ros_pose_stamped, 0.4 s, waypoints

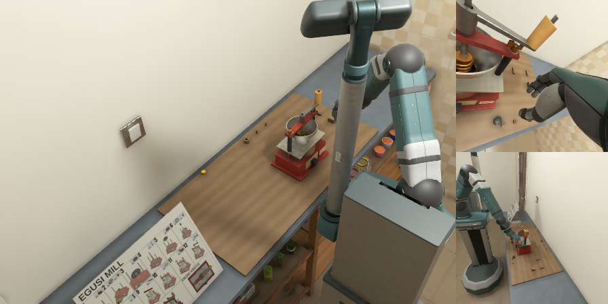R 405 435 186, 0 0 -100, 64 77 0, 38, tips 15 20 124, 24 73 125, 7 73 125. Base. Camera -793 -190 1378, 48 51 -71, 67 -74 -8
pose: {position: {x: 0.4048, y: 0.4349, z: 0.1856}, orientation: {x: 0.341, y: 0.940, z: -0.001, w: 0.000}}
gripper: {position: 0.0383}
thumb: {thumb_x: 0.0154, thumb_y: 0.0201, thumb_z: 0.1245}
index: {index_x: 0.0241, index_y: 0.0734, index_z: 0.1254}
middle: {middle_x: 0.0065, middle_y: 0.0733, middle_z: 0.1252}
base: {forward: 0.0000, left: 0.0000, turn_left: 0.000}

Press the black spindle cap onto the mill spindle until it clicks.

pose: {position: {x: 0.3905, y: 0.4169, z: 0.0885}, orientation: {x: 0.340, y: 0.940, z: 0.000, w: 0.000}}
gripper: {position: 0.0382}
thumb: {thumb_x: 0.0153, thumb_y: 0.0203, thumb_z: 0.1245}
index: {index_x: 0.0242, index_y: 0.0742, index_z: 0.1255}
middle: {middle_x: 0.0066, middle_y: 0.0737, middle_z: 0.1252}
base: {forward: 0.0001, left: 0.0000, turn_left: 0.000}
